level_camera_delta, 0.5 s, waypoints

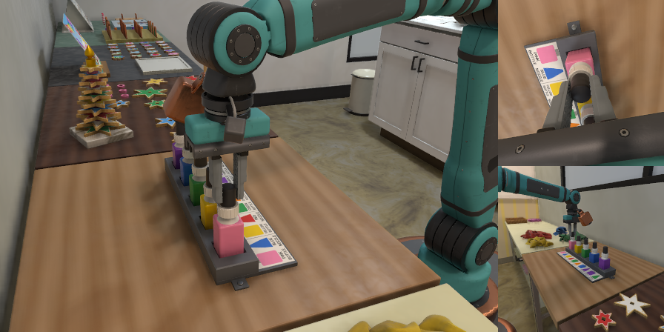R -27 318 555, 0 100 0, -93 0 -37, 22. Base. Camera 454, 1 44 90, 100 -2 0

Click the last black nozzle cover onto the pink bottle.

R500509500500500500517 B500500500
